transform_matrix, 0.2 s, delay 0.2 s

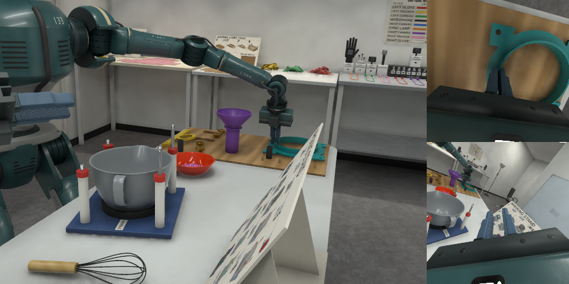R 569 -218 307, 24 97 -1, 69 -16 71, 20. L 437 686 35, -9 24 -97, 95 32 -1, 4. Base. Camera 1096 -540 439, -58 76 -29, 79 62 4
right matrix: -0.683 0.689 0.242 0.569 0.178 -0.164 0.970 -0.218 0.708 0.706 -0.011 0.307; gripper: 0.020
left matrix: -0.309 0.947 -0.087 0.437 0.917 0.321 0.236 0.686 0.251 -0.006 -0.968 0.035; gripper: 0.004
base: 0.000 0.000 0.000

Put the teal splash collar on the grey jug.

right matrix: -0.683 0.689 0.242 0.568 0.178 -0.164 0.970 -0.218 0.708 0.706 -0.010 0.307
left matrix: -0.203 0.977 -0.060 0.449 0.946 0.212 0.244 0.649 0.251 -0.007 -0.968 0.110; gripper: 0.000
